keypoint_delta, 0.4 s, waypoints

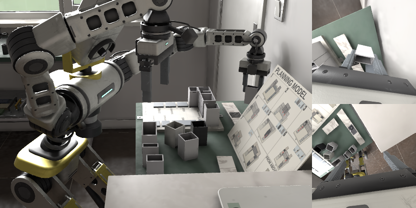R 0 319 837, 0 100 0, -34 0 -94, 110. L 381 551 1419, 0 100 0, 87 0 -49, 49. Base. Camera 648, 0 40 92, 100 0 0

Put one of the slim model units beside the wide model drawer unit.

R500500500 L450440481464500474536500522 B500500500
